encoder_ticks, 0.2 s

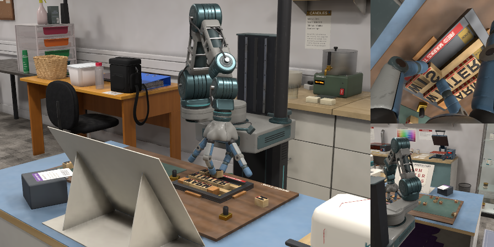R joints 11 -73 15 130 7 31 58, 406 226 56, 12 1 -99, 99 0 12, 29, tips 0 -24 158, 120 0 142, 0 24 158, -116 0 145. Torso joints 572. Base. Camera 1594 1189 585, -71 -66 -24, -68 73 -1
2177,1221,2218,3523,2129,2406,2702,29,0,-24,158,120,0,142,0,24,158,-116,0,145,572,0,0,2048

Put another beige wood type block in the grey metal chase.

2182,1224,2219,3525,2118,2403,2701,14,0,-22,157,120,0,142,0,19,156,-116,0,145,572,0,0,2048
